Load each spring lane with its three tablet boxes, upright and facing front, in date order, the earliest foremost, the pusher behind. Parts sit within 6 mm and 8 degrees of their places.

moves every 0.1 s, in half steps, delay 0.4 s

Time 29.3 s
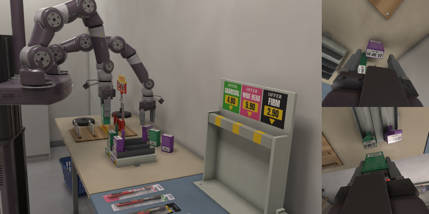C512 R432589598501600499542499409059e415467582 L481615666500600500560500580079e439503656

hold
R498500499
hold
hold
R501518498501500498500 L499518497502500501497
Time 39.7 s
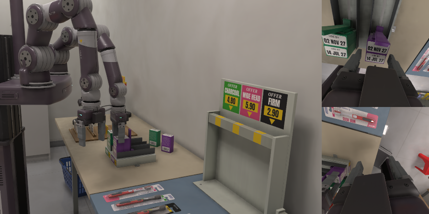C512 R437594519500600501437501423078e424468525 L452609580500600500543500410079e426492598

L500488615502586501500
L502496618502592501500
L502500618504594501500
L500502617504594500500
L500502617503594499500
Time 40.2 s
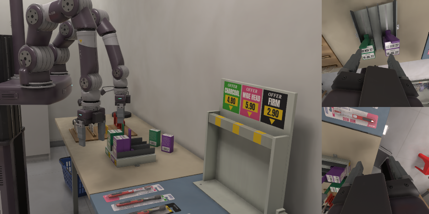C512 R437594520500600501437501423078e424469525 L452593604501600499490499400079e424473616

L499500619502592501500
L501500620502594501500
L501502620503592499500
L499502619503586499500
L500500615503576499500
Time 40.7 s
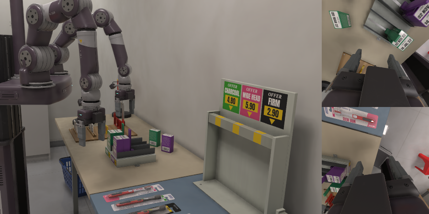C512 R437594520500600501437501423078e424469525 L453593631500600499424500435079e426472632

L499500606503554499500
L499502591503530499500
L499500568503514499500
L501498545
L498500523
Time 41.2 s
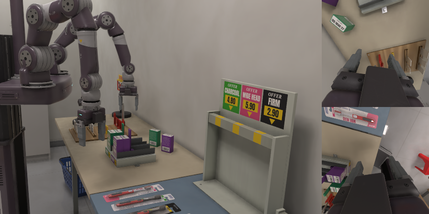C512 R437594520500600501437501423078e424468525 L454594661500600499400500505079e425473653

L499500508502500501500
hold
hold
hold
hold
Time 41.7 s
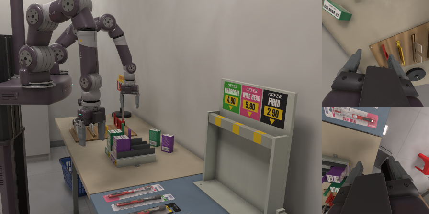C512 R437594520500600501437501423078e424468525 L455594674500600499401501514079e424475662

L496498499
hold
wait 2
B500501496
B501505485
B501510470
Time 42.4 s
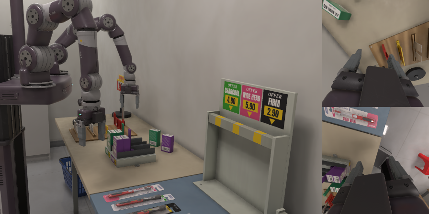C512 R437594520500600501437501423078e424468525 L455594674500600500401500515079e424475662

B502514454
B502518442
L497500501 B503521433
B503523429
B503522429
B503521432
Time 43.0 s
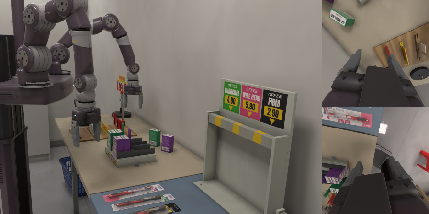C512 R432594517500600501431501428078e418469523 L461594669500600500403500523079e429475660

B503519438
B502516450
B501511464
B501506480
hold
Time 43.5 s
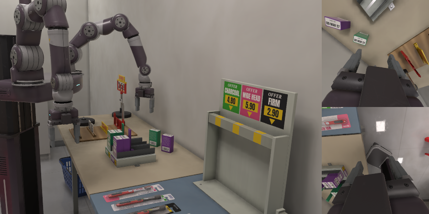C512 R410594512500600500414501450078e397469521 L480594650500600500412500548079e448475649

hold
hold
hold
hold
L506514507
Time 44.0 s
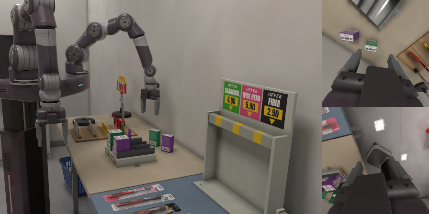C512 R403594511501600500409501458078e392468521 L485594642500600500417500556079e452475645

L516530510
L523552513
L527566514
L523568513500502500500
L516558508
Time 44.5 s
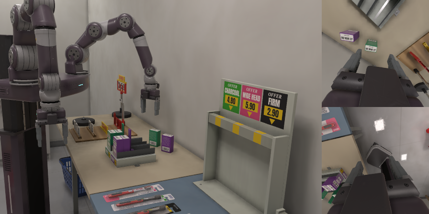C512 R403594511501600500409501458078e393468521 L486596643500600500417500556079e454478646

L507542505
L501528503
L497514501
hold
hold
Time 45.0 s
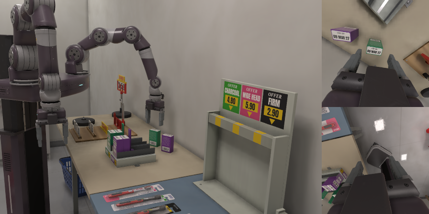C512 R403594511500600500409501458078e393468521 L492612645499600500418499557079e461493647

hold
L500518500
L502538501
L502552501
L499556502
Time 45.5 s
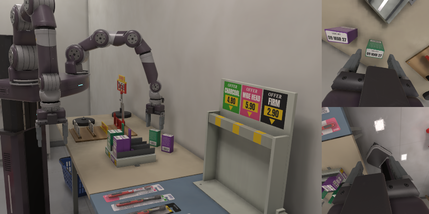C512 R403594511500600500409501458078e393468521 L492615646500600500418500557079e462495647

L497548501
L497534501
L498516499
hold
hold
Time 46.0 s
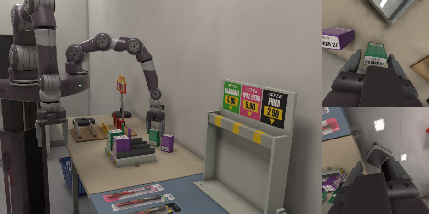C512 R403594511500600500409501458078e393468521 L493627646499600500418499557079e464505647

hold
L499498502501500498497
hold
L497498501500500500497
hold
L498500499500500500497
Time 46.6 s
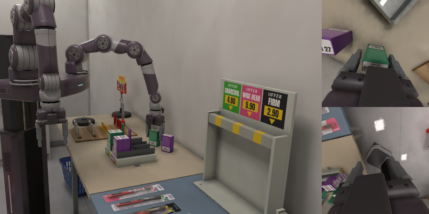C512 R403594511500600500409501458078e393468521 L493630646500600500418500557079e464509647

hold
L498498499500500500497
hold
L499498502500500500497
hold
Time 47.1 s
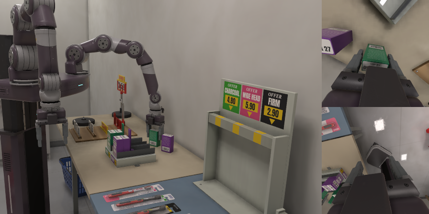C512 R403594511500600500409501458078e393468521 L493630646500600500418500557070e464509647

L497498501498500499497
hold
L497498501500500500497
hold
L500498500500500500497
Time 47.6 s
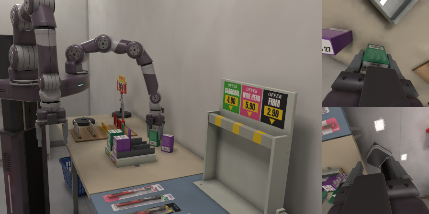C512 R403594511500600500409501458078e393468521 L493630646500600500418500557064e464509647

hold
L498486499
L497464501
L497434501501494498500
L498406499501486498500
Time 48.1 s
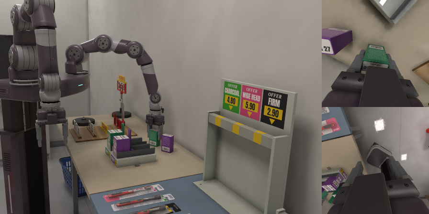C512 R403594511500600500409501458078e393468521 L493630646500600500418500557060e464509647

L489390496500468500500
L472390490499444502500
L449408481499422502500
L427432473499410502500
L410456467497406501500
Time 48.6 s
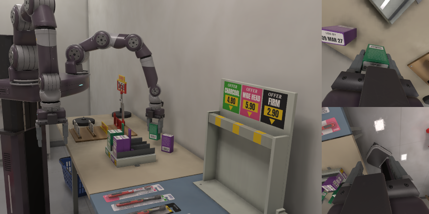C512 R403594511500600500409500458078e393468521 L492618646501600500415501553059e462497647

L402474464497404501500
L399486463499404502500
L397492462499404504500
L396494460497404503500
L397494460497402501500
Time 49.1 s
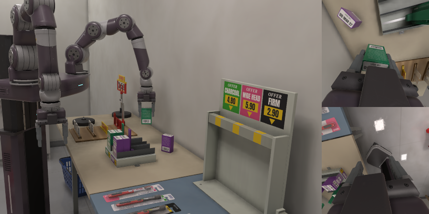C512 R403594511500600500409501458078e393469521 L478597640501600500401501487059e451475643

L401494455499402502500
L407492445499404502500
L422492435497410501500
L436492430497418501500
L456494433497432501500
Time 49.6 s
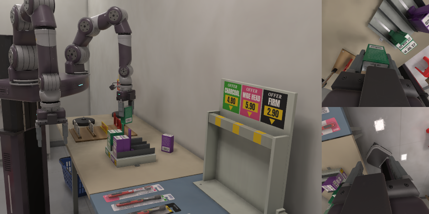C512 R403594511500600500409501458078e393469521 L452594630501600500446500416059e442468634

L473496445497454503500
L481498446497468503500
L478500437497470501500
L478506432498476499500
L480514439497486501500
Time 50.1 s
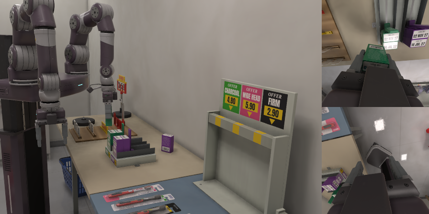C512 R403594511501600500409501458078e393469521 L432593613501600501524501403059e426467617

L488524457497494501500
L498532482
L510530502
L521518512
L519508513
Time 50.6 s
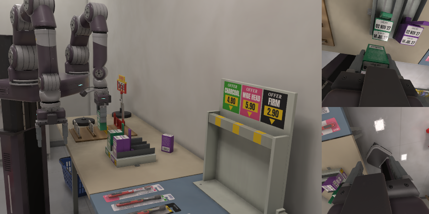C512 R403594511501600500409501458078e393469521 L427596598500600501543500410059e422470604

L508502507
hold
hold
L499498502
hold
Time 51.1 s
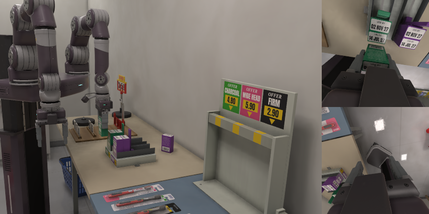C512 R403594511501600500409501458078e393469521 L431601598500600500543500410059e425475605

hold
hold
L504516508
L510532514
L519532518
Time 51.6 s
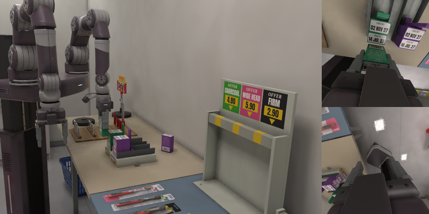C512 R403594511501600500409501458078e393469521 L431601598500600500543500410059e425475606

L529522519
L542514524
L548510526
L535516519
L516526510
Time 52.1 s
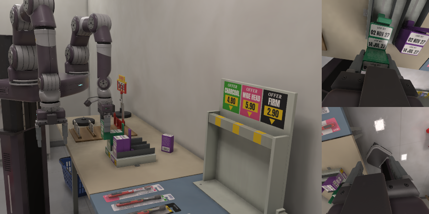C512 R403594511501600501409501458078e393469521 L434607600500600500543500410060e429481608

L500536504
L492540499
L488538498
L490530498
L494520500
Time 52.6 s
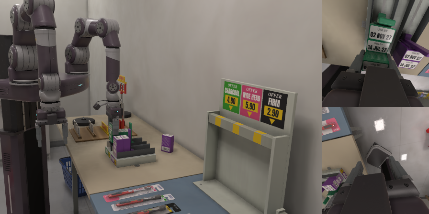C512 R403594511501600500409501458078e393469521 L442612604500600500543500410059e435485611

L496512499
L497506501
hold
hold
hold
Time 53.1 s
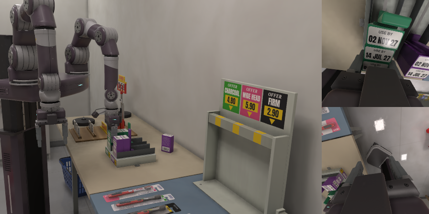C512 R403594511501600500409501458078e393469521 L440621603500600500543500410060e433494610

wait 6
Le510504491
Le519504483
Le529502474
Le541502464
Le553502454
L499506502500500500519e562502448
Re499500502 L499504502e562500446
L494500493
L491496495
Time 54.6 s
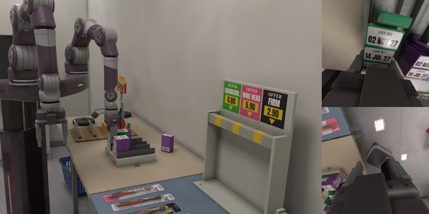C512 R403594511501600500409501458078e393469521 L440621603501600500543500410059e433494610

L497490503
L496472505
L499448504
L503422503
L513406505500504500500
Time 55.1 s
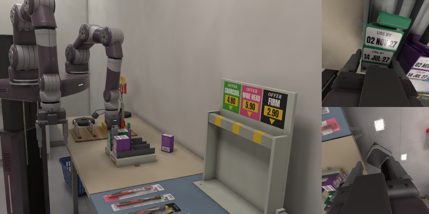C512 R403594511500600501409501458078e393469522 L440621603500600500543500410078e441494603

L536408511499520502500
L560422522502542501500
L577450528502566501500
L583474530502582501500
L583492530502590501500
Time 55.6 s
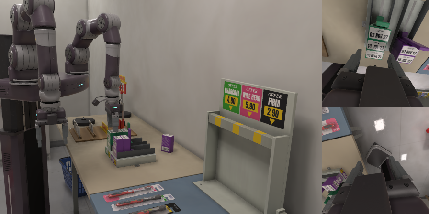C512 R403594511500600501409501458078e393469522 L442603604501600500540499409078e437479608

L583500530503594499500
L581502530501594498500
L581502528501592498500
L580504527501592498500
L581504528503592499500
